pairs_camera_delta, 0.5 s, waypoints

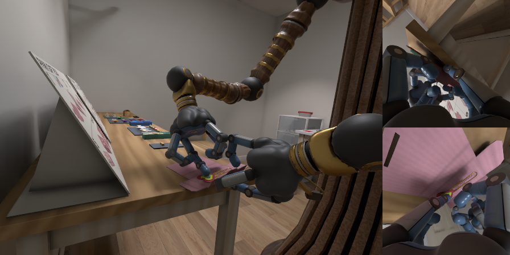R 37 114 490, 26 92 -28, 55 -38 -74, 11, tips 0 4 177, 35 0 132, 0 35 132, -34 0 132. L 99 134 474, -55 40 73, 27 92 -30, 18, tips 0 3 180, 34 0 132, 0 -34 133, -34 0 132. Camera 211, 7 -99 -15

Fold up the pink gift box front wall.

R: position x=-3 y=-5 z=+4 grip=+8 thumb thumb_x=+0 thumb_y=-8 thumb_z=+4 index index_x=+0 index_y=+0 index_z=+0 middle middle_x=+0 middle_y=+0 middle_z=+0 ring ring_x=+0 ring_y=+0 ring_z=+0 | L: position x=-5 y=-14 z=+4 rotation rx=+0.2 ry=+0.0 rz=+0.4 grip=-16 thumb thumb_x=+0 thumb_y=-8 thumb_z=-4 index index_x=+0 index_y=+0 index_z=+0 middle middle_x=+0 middle_y=+0 middle_z=+0 ring ring_x=+0 ring_y=+0 ring_z=+0
